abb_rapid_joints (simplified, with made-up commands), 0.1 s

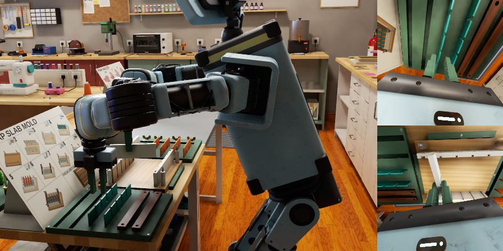R joints 103 7 -86 92 -98 93 72, 443 38 118, -1 0 -100, 20 -98 0, 9. L joints 118 58 -112 112 -93 73 -36, 448 297 77, 0 0 -100, -100 0 0, 20. Torso joints 445. Base. Camera -27 1306 555, 19 -95 -26, -98 -19 -2
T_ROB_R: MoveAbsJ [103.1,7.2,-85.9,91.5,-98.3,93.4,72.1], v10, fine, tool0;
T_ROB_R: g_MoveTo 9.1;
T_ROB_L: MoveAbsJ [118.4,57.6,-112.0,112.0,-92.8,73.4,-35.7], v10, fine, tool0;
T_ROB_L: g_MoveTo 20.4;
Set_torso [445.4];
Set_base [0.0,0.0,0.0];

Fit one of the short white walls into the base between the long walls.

T_ROB_R: MoveAbsJ [102.3,1.9,-86.1,87.0,-99.4,93.2,81.1], v300, fine, tool0;
T_ROB_R: g_MoveTo 0.3;
